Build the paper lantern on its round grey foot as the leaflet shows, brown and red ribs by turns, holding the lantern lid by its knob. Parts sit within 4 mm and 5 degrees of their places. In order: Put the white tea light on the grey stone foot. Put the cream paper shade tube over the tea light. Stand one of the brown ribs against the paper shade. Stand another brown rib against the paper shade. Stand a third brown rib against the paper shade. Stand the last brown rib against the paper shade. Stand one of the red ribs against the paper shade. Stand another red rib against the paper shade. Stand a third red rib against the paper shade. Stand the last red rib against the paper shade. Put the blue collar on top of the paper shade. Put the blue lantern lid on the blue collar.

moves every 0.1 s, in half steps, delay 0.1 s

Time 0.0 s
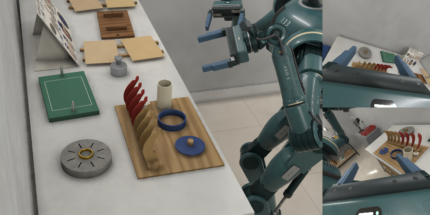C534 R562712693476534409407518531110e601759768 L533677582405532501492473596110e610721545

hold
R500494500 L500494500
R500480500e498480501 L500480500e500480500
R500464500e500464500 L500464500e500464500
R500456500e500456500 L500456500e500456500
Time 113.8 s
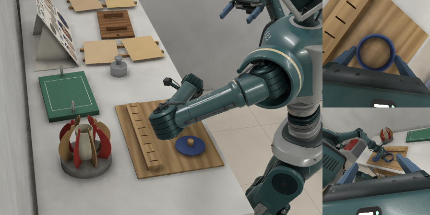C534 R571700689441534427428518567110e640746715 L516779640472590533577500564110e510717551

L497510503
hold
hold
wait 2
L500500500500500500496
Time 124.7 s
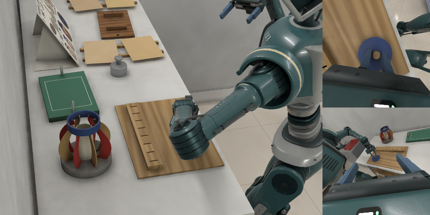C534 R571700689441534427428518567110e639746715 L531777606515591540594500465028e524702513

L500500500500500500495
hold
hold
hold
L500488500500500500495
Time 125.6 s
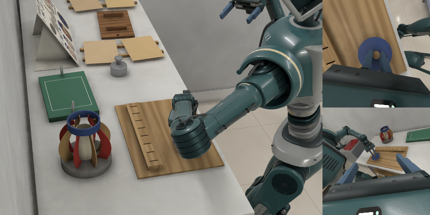C534 R571700689441534427428518567110e639746715 L528770606511590541596501472021e525700512

L406436495500444500500
L398434492500438500500
L396434490500436500500
L397436492500436500500
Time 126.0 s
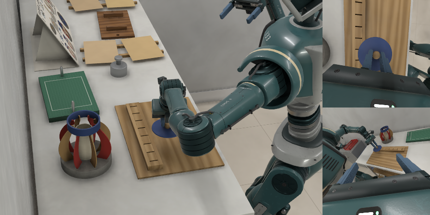C534 R571700689441534427428518567110e639746715 L508755604494590543599500515021e527695508

L396436490498436501500
L398434490499436503500
L399436489499436503500e472486527
L397440488500436500500e469486533
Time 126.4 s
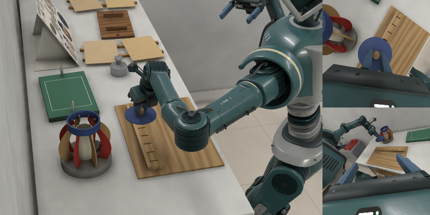C534 R571700689441534427428518567110e639746715 L485740601474590535580500560021e525693511

L392444488501436502500e465492541
L389458485499436503500e461498552
L389470485498436501500
L400486486500444500500
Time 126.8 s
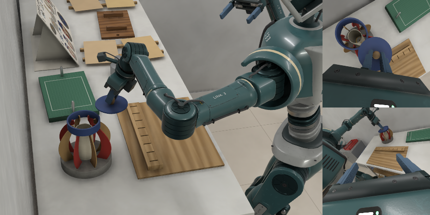C534 R571700689441534427428518567110e639746715 L461729598461590519542499591021e517691520

L415496489501454502500
L442502492499468503500
L467504495499482503500
L486504497498492501500
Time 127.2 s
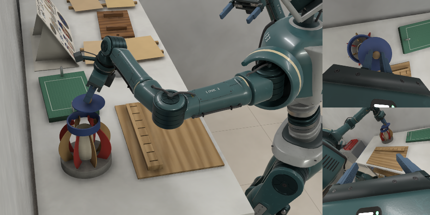C534 R571700689441534427428518567110e639746715 L445728596458590506512499599021e511691531

hold
hold
L500500500
hold
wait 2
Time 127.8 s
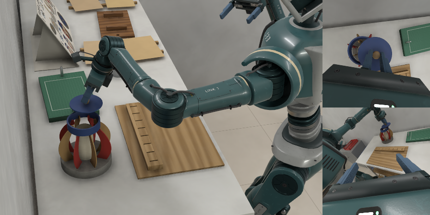C534 R571700689441534427428518567110e639746715 L444729595457590505510499600021e510691532

L499502492
L498504479
L498506464
L495508454
L495514459
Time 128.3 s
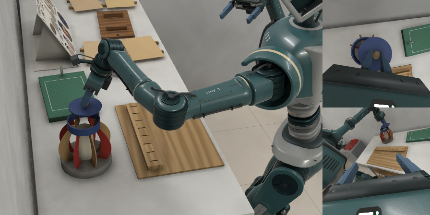C534 R571700689441534427428518567110e639746715 L443729591457590505510499600021e511691529

L496518471
L498520486
L500516496
L500512500
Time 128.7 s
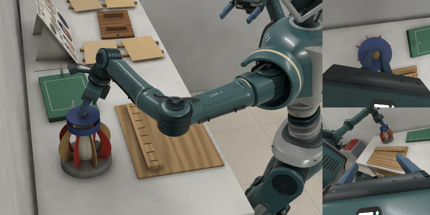C534 R571700689441534427428518567110e639746715 L443733584457590505510499600021e514692525

L500512500
L500512500
L500508500
L500504500
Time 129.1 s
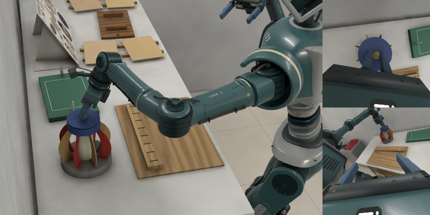C534 R571700689441534427428518567110e639746715 L443736584457590505510499600021e514693524

hold
hold
L500502500500500500525
hold
